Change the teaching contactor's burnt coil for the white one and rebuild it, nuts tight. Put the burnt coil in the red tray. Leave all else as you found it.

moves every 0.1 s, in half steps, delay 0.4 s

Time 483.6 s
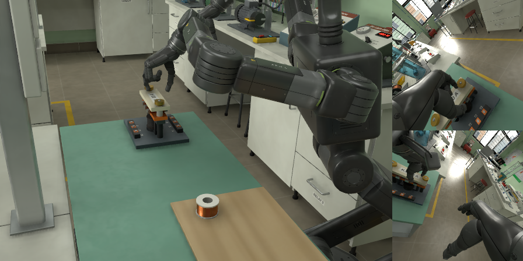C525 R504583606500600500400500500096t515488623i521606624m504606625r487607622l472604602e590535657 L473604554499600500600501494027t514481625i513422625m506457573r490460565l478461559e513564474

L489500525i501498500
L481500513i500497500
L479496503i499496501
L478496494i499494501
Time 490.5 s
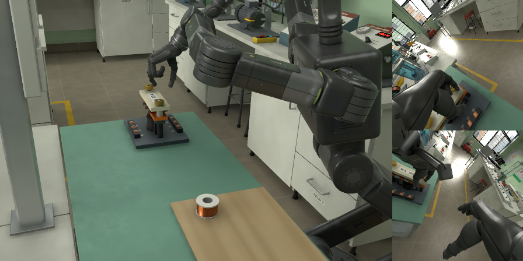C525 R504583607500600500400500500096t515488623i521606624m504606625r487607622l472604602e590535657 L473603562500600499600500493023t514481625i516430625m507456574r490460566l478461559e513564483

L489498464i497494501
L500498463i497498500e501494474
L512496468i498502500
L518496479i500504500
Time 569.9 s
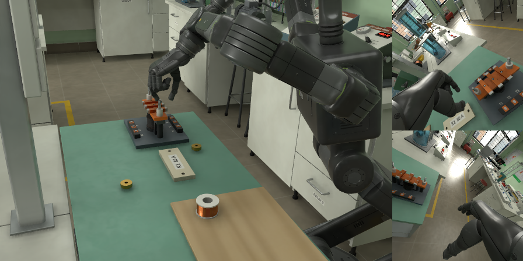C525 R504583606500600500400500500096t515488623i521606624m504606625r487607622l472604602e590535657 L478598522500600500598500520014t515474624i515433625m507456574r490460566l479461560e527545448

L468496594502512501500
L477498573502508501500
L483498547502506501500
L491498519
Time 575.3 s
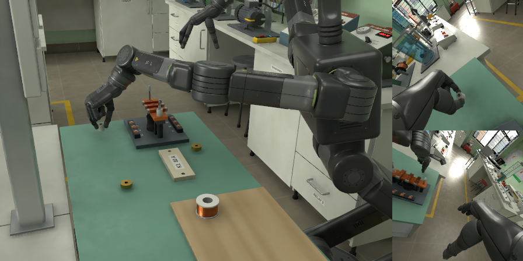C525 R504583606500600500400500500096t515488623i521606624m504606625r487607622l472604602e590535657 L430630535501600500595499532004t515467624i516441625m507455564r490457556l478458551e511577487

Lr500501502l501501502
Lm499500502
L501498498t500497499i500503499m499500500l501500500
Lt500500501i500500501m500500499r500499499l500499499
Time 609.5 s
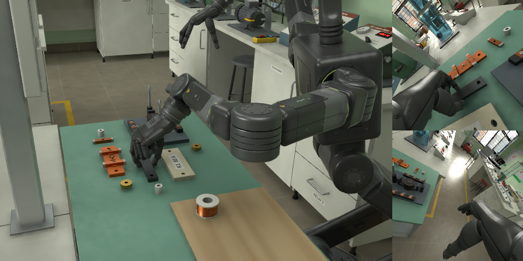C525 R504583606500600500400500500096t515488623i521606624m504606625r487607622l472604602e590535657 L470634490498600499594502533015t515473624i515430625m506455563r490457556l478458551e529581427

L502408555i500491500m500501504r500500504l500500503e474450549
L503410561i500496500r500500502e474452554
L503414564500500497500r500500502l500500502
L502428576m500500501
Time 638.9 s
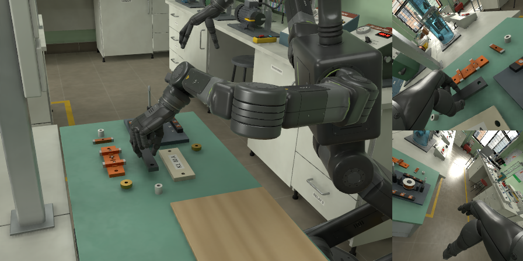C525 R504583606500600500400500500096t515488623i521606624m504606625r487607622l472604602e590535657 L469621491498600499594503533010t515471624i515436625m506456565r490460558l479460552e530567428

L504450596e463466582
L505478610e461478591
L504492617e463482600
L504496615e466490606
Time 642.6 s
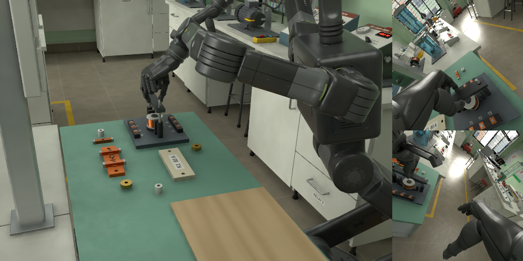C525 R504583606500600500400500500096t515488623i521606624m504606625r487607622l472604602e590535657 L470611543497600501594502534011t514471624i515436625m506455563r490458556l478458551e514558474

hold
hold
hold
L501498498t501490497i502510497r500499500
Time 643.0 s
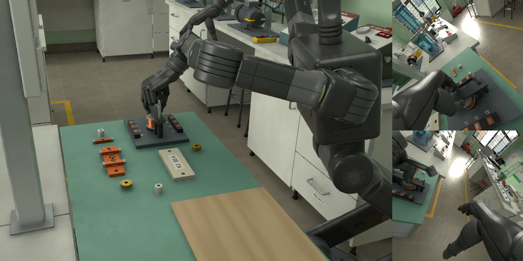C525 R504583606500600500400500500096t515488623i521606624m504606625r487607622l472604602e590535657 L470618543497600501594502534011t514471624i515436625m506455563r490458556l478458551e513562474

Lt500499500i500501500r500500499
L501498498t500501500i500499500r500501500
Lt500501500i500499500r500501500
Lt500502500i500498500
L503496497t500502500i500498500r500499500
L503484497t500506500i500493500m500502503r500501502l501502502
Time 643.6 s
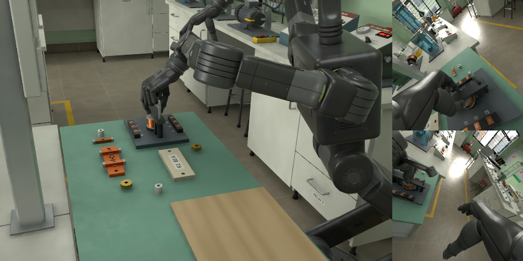C525 R504583606500600500400500500096t515488623i521606624m504606625r487607622l472604602e590535657 L470618543497600501594502534012t515472624i515435626m506455563r490458556l478458551e513562474

L503466497i500494500m500501503r500501506l501502505
L501438498t501504500m500502508r500501505l500501504
L500416494t501501500i500499500m500501507l500501503
L490416475t501505500i500495500m500500506r500499504l500500502e515458486
L478434449t500507500i500493500m500500502
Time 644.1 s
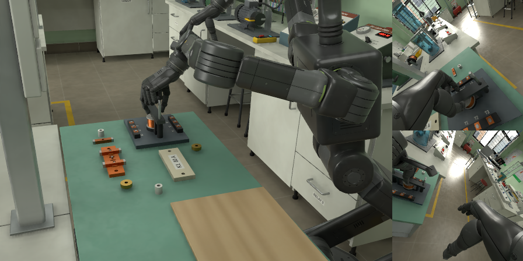C525 R504583606500600500400500500096t515488623i521606624m504606625r487607622l472604602e590535657 L470617543497600501594502534017t514476624i515431626m506455564r490459557l478459551e513562474

L465460424m500499502l500500502
L458486411498500499500r500500502
L455506405l500500502
L457518407498500499500m500500501r500501501e510518437
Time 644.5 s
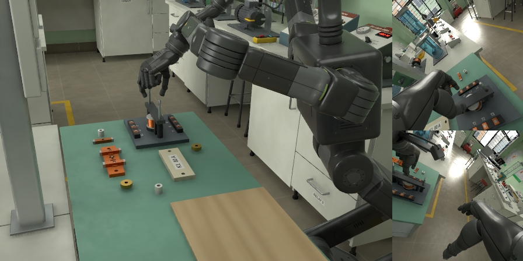C525 R504583606500600500400500500096t515488623i521606624m504606625r487607622l472604602e590535657 L469603542497600501594502534023t515480624i515426626m506457572r490460562l478461556e516555472

L462536416e510522443
L465554424l501500501e505534451
L467568431e504542456
L470576434500500500500e504540461
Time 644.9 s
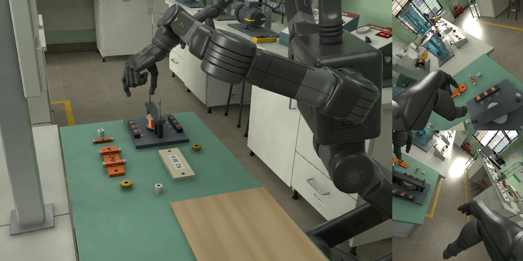C525 R504583606500600500400500500096t515488623i521606624m504606625r487607622l472604602e590535657 L460599524498600500594502534033t515486624i515420626m506456574r490459566l478461558e518555460

L470574437
L473566442500500500500
L480550456
L488532471
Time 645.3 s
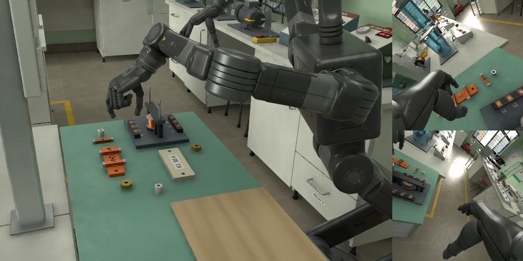C525 R504583606500600500400500500096t515488623i521606624m504606625r487607622l472604602e590535657 L452609508498600500594501533033t515486624i515420626m506456574r490460566l479461559e519562449

L496514486
hold
hold
hold
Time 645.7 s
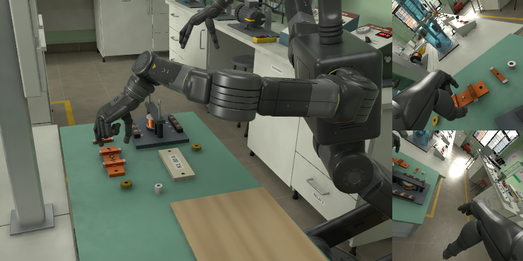C525 R504583606500600500400500500096t515488623i521606624m504606625r487607622l472604602e590535657 L446624497499600500594501533033t515486624i515420626m506456574r490460566l479461559e520569443

hold
L501514498
L501530498
L503538497
L501534498500502500500t500497500i500503500
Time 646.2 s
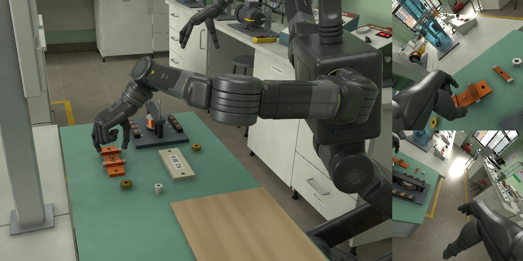C525 R504583606500600500400500500096t515488623i521606624m504606625r487607622l472604602e590535657 L446626495499600500594501533033t515486624i515420626m506456574r490460566l479461559e520571442

L501522498t500491500i500509500
L503510500500500500500t500488500i500512500
Lt500496500i500505500
Lt501495499i501506499m500500499r500500499
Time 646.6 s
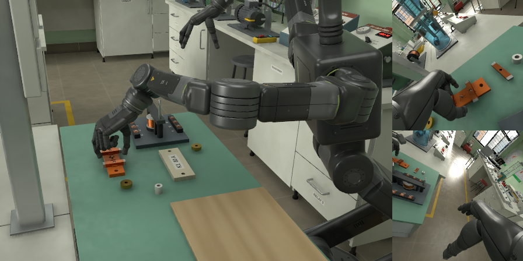C525 R504583606500600500400500500096t515488623i521606624m504606625r487607622l472604602e590535657 L446631495499600500594501533033t515486624i515420626m506456574r490460566l479461559e520573442

Lt501489497i502513496m500500497r500500497l500500498
Lt502482496i503519495
Li502518495m500500497r500500497l501500497
Lt502481496m500500497r500500497
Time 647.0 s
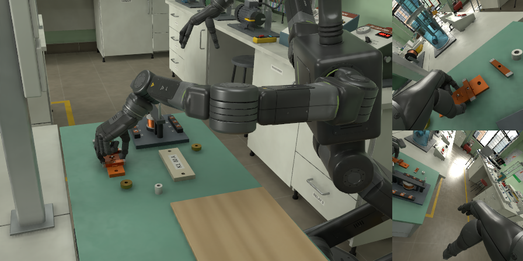C525 R504583606500600500400500500096t515488623i521606624m504606625r487607622l472604602e590535657 L446634495499600500594501533022t515479625i515427626m506456574r490460566l479461559e520575442

Lm500500497r500500497l501499498
Lm500500497r500500497l500500498
hold
Lm500500497r500499497l500500498
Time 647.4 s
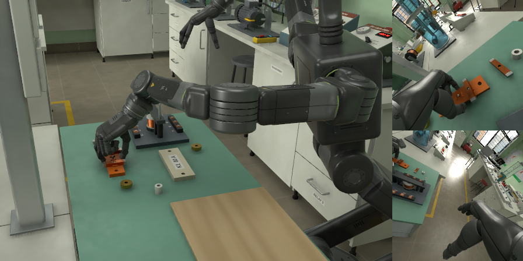C525 R504583606500600500400500500096t515488623i521606624m504606625r487607622l472604602e590535657 L446634495499600500594501533021t515479624i516429625m506456571r490460563l479461557e520575442

hold
L501500498m500500497r500499498l500499498
hold
Lm500499498r499499498l500499498
hold
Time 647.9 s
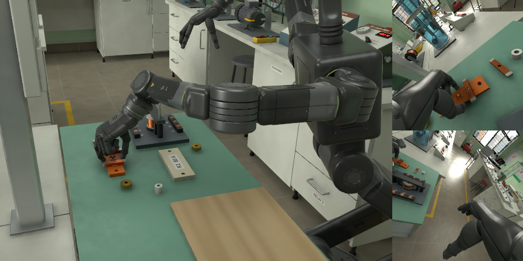C525 R504583606500600500400500500096t515488623i521606624m504606625r487607622l472604602e590535657 L446634495499600500594501533021t515479624i516429625m506456566r490460559l479460554e520575442

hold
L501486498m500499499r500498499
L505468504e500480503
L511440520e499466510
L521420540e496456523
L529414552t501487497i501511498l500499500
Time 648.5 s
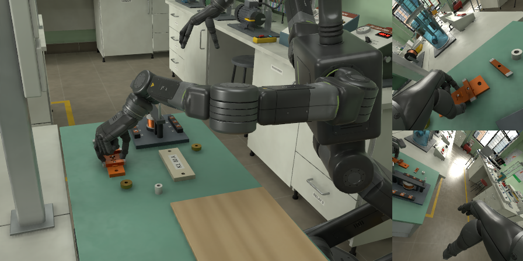C525 R504583606500600500400500500096t515488623i521606624m504606625r487607622l472604602e590535657 L446634495500600500594501533021t515479624i515429625m506455563r490458556l478459551e520575442

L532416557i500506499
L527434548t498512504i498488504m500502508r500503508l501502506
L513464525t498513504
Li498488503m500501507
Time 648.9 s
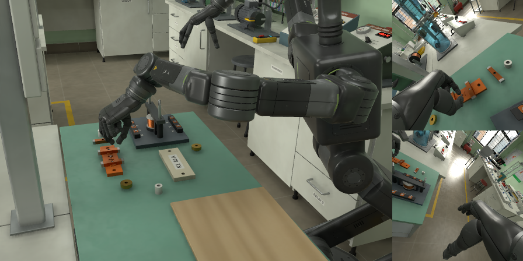C525 R504583606500600500400500500096t515488623i521606624m504606625r487607622l472604602e590535657 L448622501499600500594501533000t517461621i517445621m506455562r490457556l478459551e520569444

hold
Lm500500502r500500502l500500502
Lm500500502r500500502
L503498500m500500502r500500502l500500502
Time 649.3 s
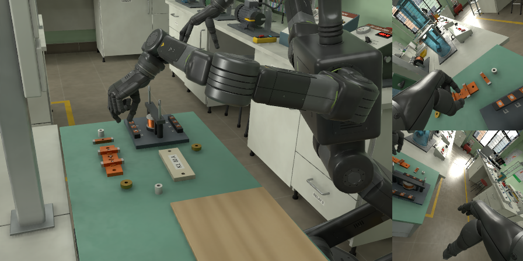C525 R504583606500600500400500500096t515488623i521606624m504606625r487607622l472604602e590535657 L452611509499600500594501533009t515470624i516436625m506457570r490460562l479461556e519563449

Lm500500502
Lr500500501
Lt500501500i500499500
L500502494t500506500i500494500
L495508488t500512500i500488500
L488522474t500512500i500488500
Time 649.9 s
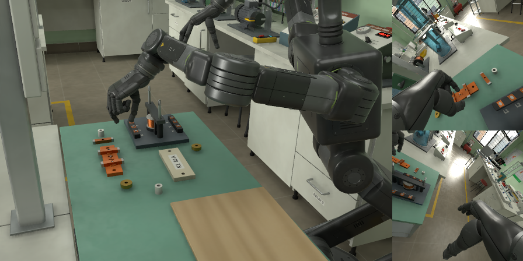C525 R504583606500600500400500500096t515488623i521606624m504606625r487607622l472604602e590535657 L452611509499600500594501533013t515473625i515433625m507457573r490460566l478461559e519563449

L480538462
L476550455500502500500
L475550452
L479542460
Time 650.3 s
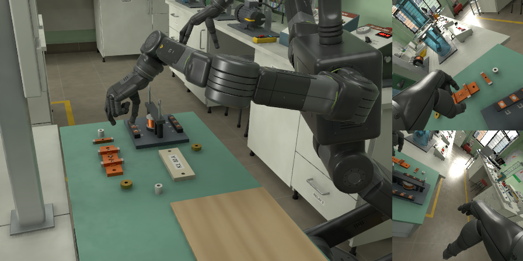C525 R504583606500600500400500500096t515488623i521606624m504606625r487607622l472604602e590535657 L451613507499600500594501533025t515481625i515425625m507457574r490460566l478461559e519563449

L487528473
L493512486
hold
hold
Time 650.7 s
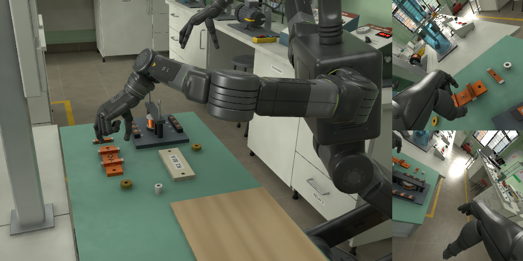C525 R504583606500600500400500500096t515488623i521606624m504606625r487607622l472604602e590535657 L446623498499600500595501532033t515486625i515420625m507457574r490460566l478461559e519569444

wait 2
L501514498e500502500
L501530498e499508502
L501538498
L501534498t500496500i500503500
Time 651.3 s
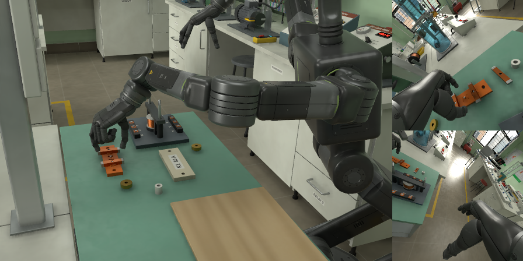C525 R504583606500600500400500500096t515488623i521606624m504606625r487607622l472604602e590535657 L444626496499600500595501532033t515486625i515420625m507457574r490460566l478461559e520572443

L501524498t500490500i500508500
Lt500487500i500512500
L501500498t500496500i500505500
Lt501496499i501503500r500500499
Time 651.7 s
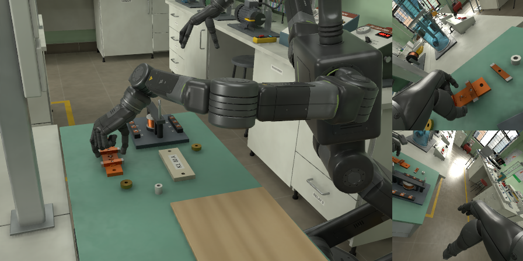C525 R504583606500600500400500500096t515488623i521606624m504606625r487607622l472604602e590535657 L444631496499600500595501532033t515486625i515420625m507457574r490460566l478461559e519573443

Lt501489497i501510498m500500497r500500497l500500498
Lt502482495i502517496l501500497
Li502516496m500500497r500500497
Lt501480496i502518496m500500497r500500497l501499498
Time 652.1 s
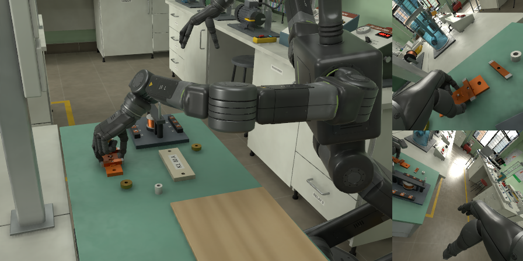C525 R504583606500600500400500500096t515488623i521606624m504606625r487607622l472604602e590535657 L444634496499600500595501532022t515479625i515427625m507457574r490460566l478461559e519575443

Lm500500497l501500498
Lm500500497r500500497l500500498
Lm500500497l500500498
L503492497t502481495m500500497r500499497l500500498
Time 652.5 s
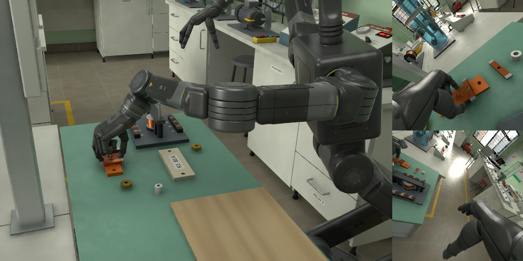C525 R504583606500600500400500500096t515488623i521606624m504606625r487607622l472604602e590535657 L444634496499600500595501532020t515478624i515428625m507457570r490460563l479461556e519575443

L503478500
L509456511m500499497r500499498l500499498
L519432530
L527418545e497456521
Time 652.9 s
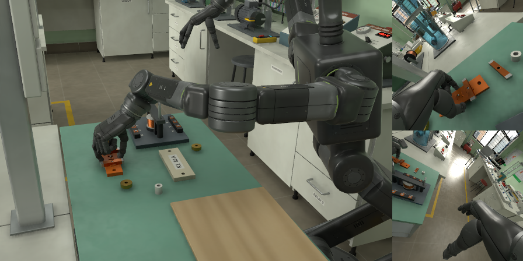C525 R504583606500600500400500500096t515488623i521606624m504606625r487607622l472604602e590535657 L444634496499600500595501532020t515478624i515428625m507457566r490460559l479460554e519575443

L529412555m500499499r499499499l500499499e496452529
L532414557e495452536
L534416559
L537422561i503519495r500498499
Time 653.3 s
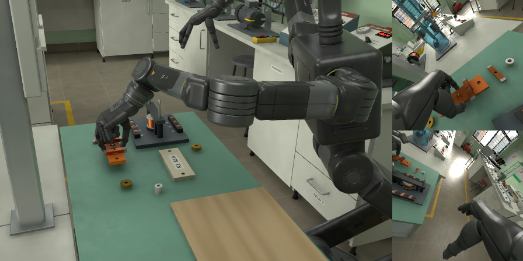C525 R504583606500600500400500500096t515488623i521606624m504606625r487607622l472604602e590535657 L447622501499600500595501532020t515477624i515428625m507456563r490459557l478459552e519569445

L540432569
L544448578
L547470583500498500500e492474564
L550490586e492480567
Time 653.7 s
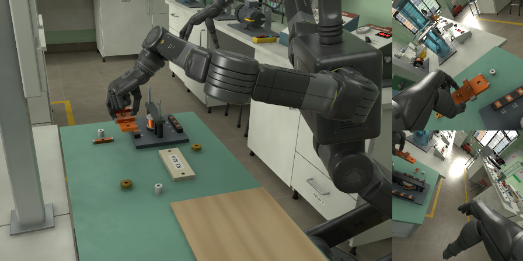C525 R504583606500600500400500500096t515488623i521606624m504606625r487607622l472604602e590535657 L453607512499600500595501532021t515477624i515428625m507455563r490458556l478458551e518562450

L550498586e493488569
L542498571e494496559
L530498550e496496547
L517500526
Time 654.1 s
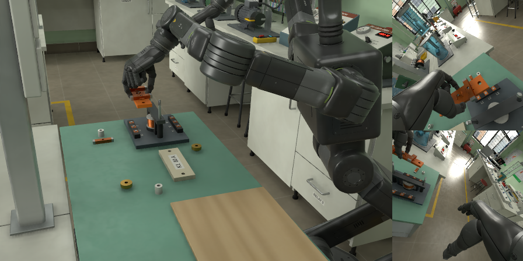C525 R504583606500600500400500500096t515488623i521606624m504606625r487607622l472604602e590535657 L462599529499600500594501533021t515477624i516428625m507455563r490457556l478458551e517556462

hold
L501496498
hold
hold
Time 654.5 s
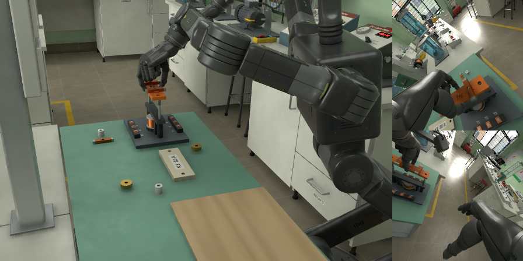C525 R504583606500600500400500500096t515488623i521606624m504606625r487607622l472604602e590535657 L470600543499600499594501533021t515477624i516428625m507455563r490457556l478458551e516554474

hold
L503498500
L503502497500498500500
L503506497
L503508497
L501508498
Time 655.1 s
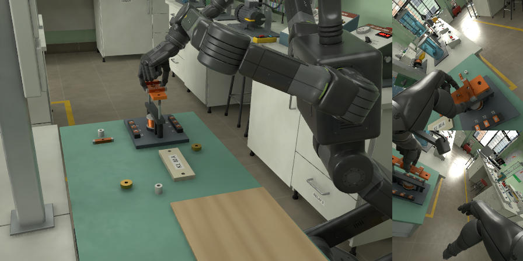C525 R504583606500600500400500500096t515488623i521606624m504606625r487607622l472604602e590535657 L470600543499600500594501533021t515477624i516428625m507455563r490457556l478458551e516554475

L501508498
L501504498
hold
hold
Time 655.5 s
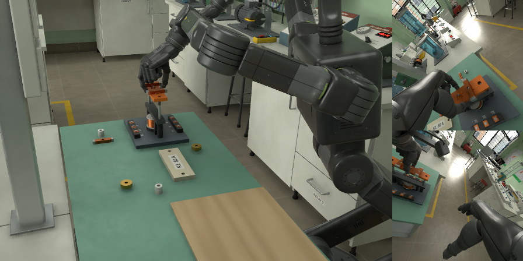C525 R504583606500600500400500500096t515488623i521606624m504606625r487607622l472604602e590535657 L470602543499600499594501534021t515477624i516428625m507455563r490457556l478458551e515555475

L504510498
L504526498
L503544497
L501550498
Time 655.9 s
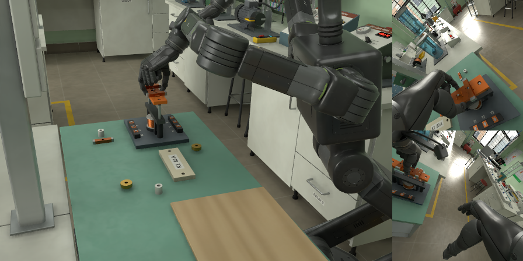C525 R504583606500600500400500500096t515488623i521606624m504606625r487607622l472604602e590535657 L470603543499600499594501534021t515477624i516428625m507455563r490457556l478458551e515555475

L501542498
L503526497e497510500
L503508497
hold
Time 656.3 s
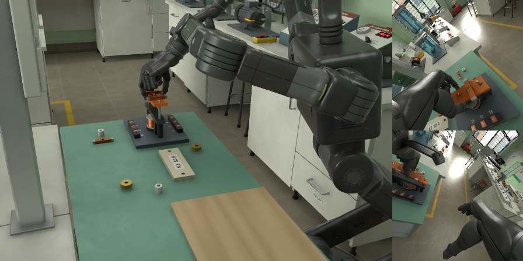C525 R504583606500600500400500500096t515488623i521606624m504606625r487607622l472604602e590535657 L470608543499600499594501534021t515477624i516428625m507455563r490457556l478458551e514558475

hold
hold
hold
L501500498t501491498i501510498
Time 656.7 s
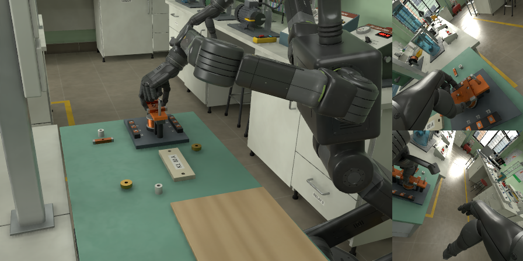C525 R504583606500600500400500500096t515488623i521606624m504606625r487607622l472604602e590535657 L470615543499600499594501534021t515477624i516428625m507455563r490457556l478458551e513561475

Lt501500500i500501500
Lt500501500i500499500
Lt500501500i500498500
Lt500501500i500498500
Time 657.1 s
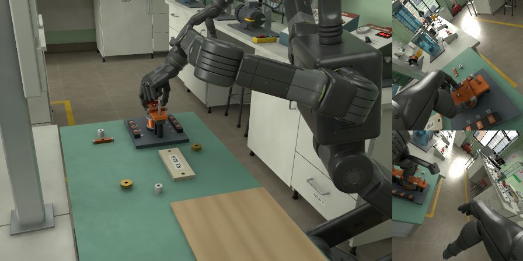C525 R504583606500600500400500500096t515488623i521606624m504606625r487607622l472604602e590535657 L470615543499600499594501534021t515477624i516428625m507455563r490457556l478458551e513561475

L504496498t500502500i500497500
L504480498t500507500i500494500m500501504r500502503l500501503
L501460498i500495500m500502507r500501503
L495428496m500502507r500502506l501502506
L487410491i499499500m500500507r500501504e514458499
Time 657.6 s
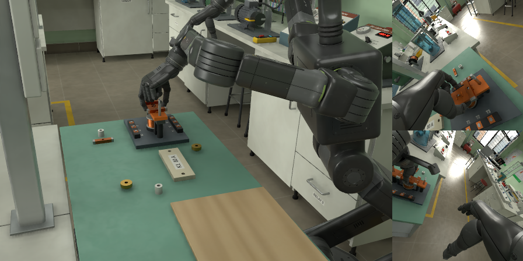C525 R504583606500600500400500500096t515488623i521606624m504606625r487607622l472604602e590535657 L470616543499600499594501534025t515480624i516425626m507455563r490457556l478458551e513562475

L456428472t500506500i499494500l500500503e511470494
L422466456t500510500i500490500m500500503r500500502l500500502e503496487
L406508447r500500502l500500502e495520488
L410538451m500500501r500500502l501501502
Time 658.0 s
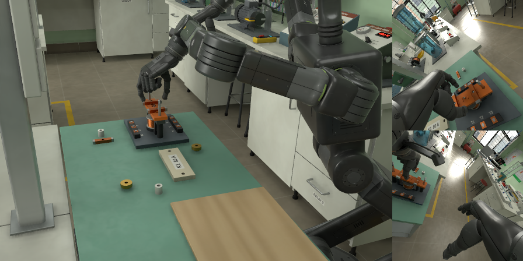C525 R504583606500600500400500500096t515488623i521606624m504606625r487607622l472604602e590535657 L469605543499600500594501534033t515486624i516420626m507457570r490459561l478460556e514558475

L422562459502502501500i500499500r500500502
L434582464
L438590467
L444584470r500501501
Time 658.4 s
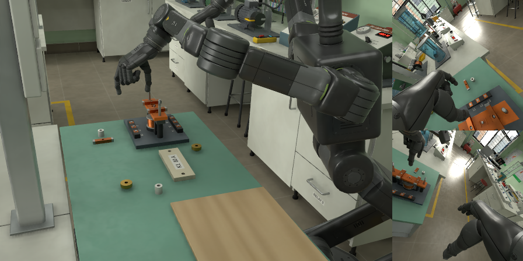C525 R504583606500600500400500500096t515488623i521606624m504606625r487607622l472604602e589535657 L453601535500600499594500534047t515495625i515411626m507457574r490459564l478461559e515556473

L459566477e492538509
L473544485e495522509
L490520494
hold
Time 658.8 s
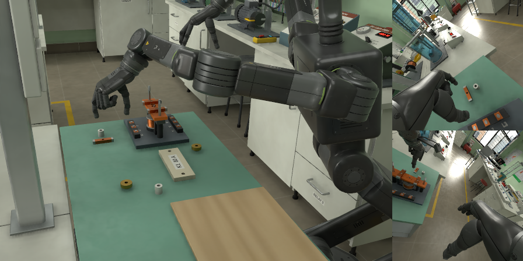C525 R504583606500600500400500500096t515488623i521606624m504606625r487607622l472604602e590535657 L439617527500600500594500533048t515497624i515410626m507456574r490459565l479461559e512567472

L503500497500500500500
hold
hold
hold
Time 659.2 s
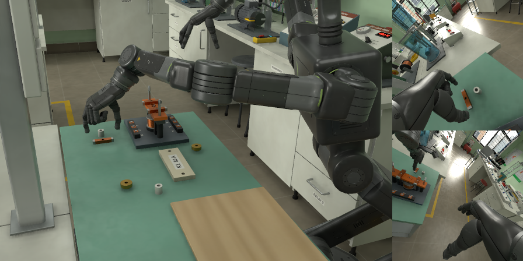C525 R504583606500600500400500500096t515488623i521606624m504606625r487607622l472604602e590535657 L433626525499600500594501533048t515497624i515410626m507456574r490460566l479461559e511572474

hold
L503512500
L503528500
L501538498500498500500
L500534500t500498500i500502500
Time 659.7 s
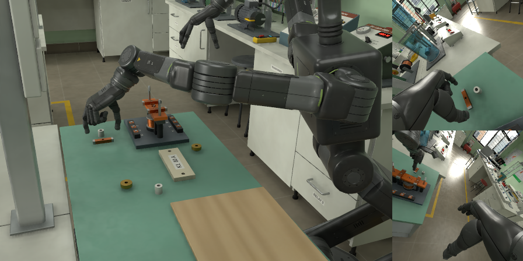C525 R504583606500600500400500500096t515488623i521606624m504606625r487607622l472604602e590535657 L433626525500600500594500533048t515497624i515410626m507456574r490460566l479461559e511573474

L501524498t500492500i500507500
L501510498t500489500i500511500
Lt500489500i500511500
Lt500498500i500503500
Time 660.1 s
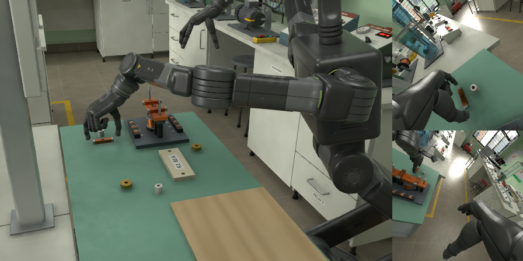C525 R504583606500600500400500500096t515488623i521606624m504606625r487607622l472604602e590535657 L433632525500600500594500534048t515496624i515410626m507456574r490460566l479461559e511576474

Lt501493499i501507499m500500498r500499498l500499498
Lt501487499i501512499m500500497r500500497l501500497
Li501513499m500500497r500500497l501500497
Lt501484498i501515498m500500497r500500497l501500497
Li501516498m500500497r500500497
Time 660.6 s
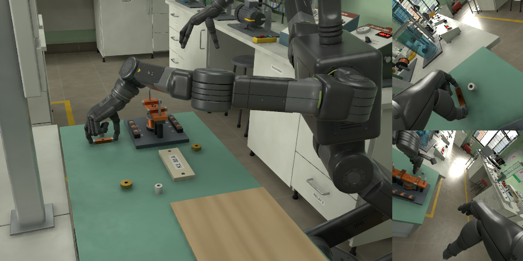C525 R504583606500600500400500500096t515488623i521606624m504606625r487607622l472604602e590535657 L433634525500600500594500534038t515489625i515418626m507456574r490460566l479461559e511577475

Lm500500497r500500497l500500498
Lm500500497r500500497l500500498
L503490497
L504474498m500500497r500499497l500499498
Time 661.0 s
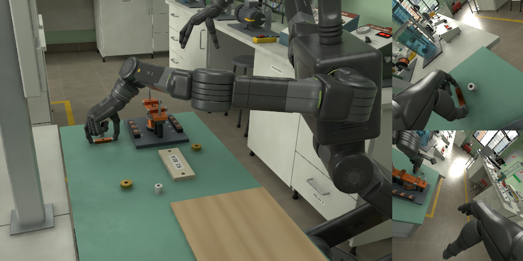C525 R504583606500600500400500500096t515488623i521606624m504606625r487607622l472604602e590535657 L433634525500600500594500534036t515488624i515418625m507456570r490460562l479461556e511577475

L513446503
L528418511m500500497e505450497
L544400520m500499498r499499499l500499499
L554400526
